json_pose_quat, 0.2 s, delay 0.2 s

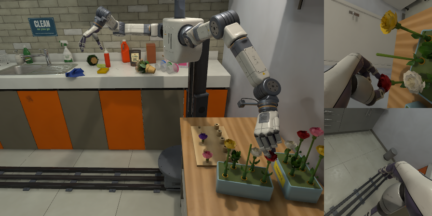R 616 -101 440, 0 0 -100, 100 0 0, 96, tips 15 -12 123, 21 106 124, 4 106 125, -13 107 122, -28 104 102. L 154 903 208, -19 44 -88, -91 -42 -1, 11, tips 12 -29 123, 15 -66 125, 6 -44 67, -10 -41 60, -21 -41 54. Camera 708 1282 670, -33 -83 -45, -92 38 -2
{"right": {"position": [0.616, -0.101, 0.440], "rotation": [0.001, -0.707, -0.707, -0.002], "gripper": 0.096, "thumb": [0.015, -0.012, 0.123], "index": [0.021, 0.106, 0.124], "middle": [0.004, 0.106, 0.125], "ring": [-0.013, 0.107, 0.122], "little": [-0.028, 0.104, 0.102]}, "left": {"position": [0.154, 0.903, 0.208], "rotation": [0.138, -0.818, 0.518, 0.206], "gripper": 0.011, "thumb": [0.012, -0.029, 0.123], "index": [0.015, -0.066, 0.125], "middle": [0.006, -0.044, 0.067], "ring": [-0.010, -0.041, 0.060], "little": [-0.021, -0.041, 0.054]}}

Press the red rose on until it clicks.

{"right": {"position": [0.617, -0.096, 0.440], "rotation": [0.000, -0.707, -0.707, 0.000]}, "left": {"position": [0.151, 0.904, 0.225], "rotation": [0.129, -0.820, 0.519, 0.204], "gripper": 0.014, "thumb": [0.012, -0.027, 0.123], "index": [0.015, -0.068, 0.125], "little": [-0.020, -0.040, 0.055]}}
